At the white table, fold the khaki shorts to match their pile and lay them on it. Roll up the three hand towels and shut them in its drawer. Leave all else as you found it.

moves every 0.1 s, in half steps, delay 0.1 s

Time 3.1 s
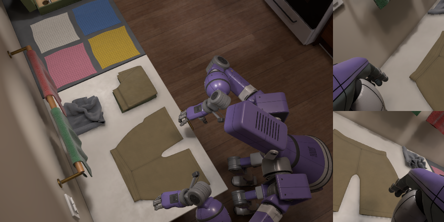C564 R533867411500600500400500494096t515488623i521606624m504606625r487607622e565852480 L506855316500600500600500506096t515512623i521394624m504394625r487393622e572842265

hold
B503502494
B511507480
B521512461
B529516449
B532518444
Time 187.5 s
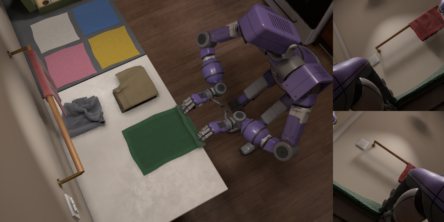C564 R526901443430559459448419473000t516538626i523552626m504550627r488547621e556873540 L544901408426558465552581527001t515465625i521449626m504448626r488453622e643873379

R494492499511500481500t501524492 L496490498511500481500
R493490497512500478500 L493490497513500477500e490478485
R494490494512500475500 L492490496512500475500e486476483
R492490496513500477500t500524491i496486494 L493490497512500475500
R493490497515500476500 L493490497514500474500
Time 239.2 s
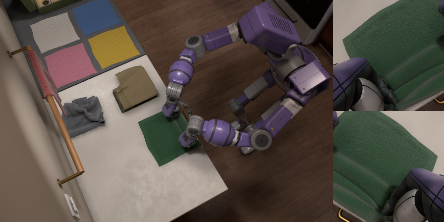C564 R514896437551583522427555461002t514533625i519550625m504550625r487547621e539845503 L532896402548583529574444539000t515466625i521451625m503451624r488453622e601846385

R479506490510500483500 L479504487508500483500
R479504490510500486500 L481504489507500486500
R480504492507500488500 L481504489505500489500
R483504492504502492500 L483504490503500493500
R487502494 L488504493501500494500
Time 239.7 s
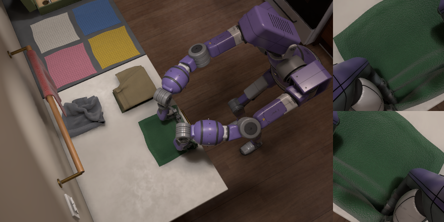C564 R510896434562573528436568466002t514533625i519550625m504550625r487547621e543838485 L528896400558573535565432534000t515466625i521451625m503452624r488453622e589839398

R493502497502500499500 L494502494
R496502501
hold
hold
hold
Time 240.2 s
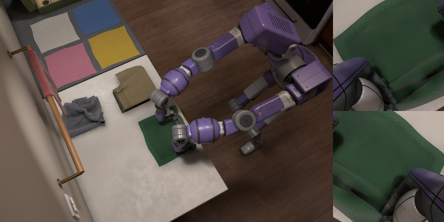C564 R508896434563572529436569466002t514533625i519550625m504550625r487547621e545836481 L526896399560572535564431533000t515466625i521451625m503452624r488453622e587837401

hold
R500498500497500509500 L499498498496500508500t504466486i498517492m502506497
R501494502491500518500t503523491i501494497m500499498r500507501 L502494499490500517500t503477491i499508496m501499499r499493501
R502492503488500522500t501502497i502513501m500513500r499515501 L504492499487500523500t501498498i500489501m501486501r499483501e556526429
R501492502486500526500t500487499i502522500m500522501r499523501 L503494501486500526500t500514499i500477500m500482500r500475500e551518439
R497494499484500530500t500483500i500521500m500517500r500521500e482514570 L499496498487500531500t500518499i500479500m500478500
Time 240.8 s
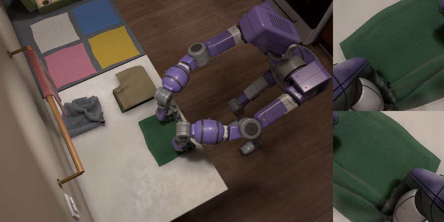C564 R508895434552582524427557462007t515535624i521557626m504558625r487557622e539842497 L526896399549582529573443538005t515465624i521445626m504443625r487442623e597842388

R496496498482500531500t500484500i500516499m500514499r501513499 L494496499485500532500t500519499i500482499r501488499
R495494496482500531500t500494500i500506500m500506499r501506499 L494494499483500533500t500507500i500493500m500492501
R496496498483500528500i500501500m500502500 L496496498484500530500t500501500i500498500
R496494498483500528500 L496496498484500530500
R495498496485500527500i500499500 L493496497487500528500t500498500m500501500
